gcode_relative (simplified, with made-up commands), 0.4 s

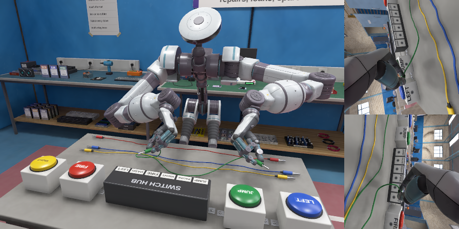R 832 -79 104, 65 -50 -57, 65 76 8, 0, tips 21 44 153, 24 73 154, 9 56 79. L 834 314 110, 63 53 -56, -63 78 3, 0, tips 21 -45 153, 24 -73 154, 8 -56 78. Camera 1619 204 567, -90 -23 -36, -25 97 0

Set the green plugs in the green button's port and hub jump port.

T1 G91 G1 X1.9 Y91.3 Z4.3 A-0.4 B-0.1 C12.5 S0.0
T1 M100 (thumb) -0.2 4.3 -1.2
T1 M100 (index) 1.0 -4.4 -1.0
T2 G91 G1 X2.7 Y-12.7 Z4.1 A1.1 B1.5 C-12.3 S0.3
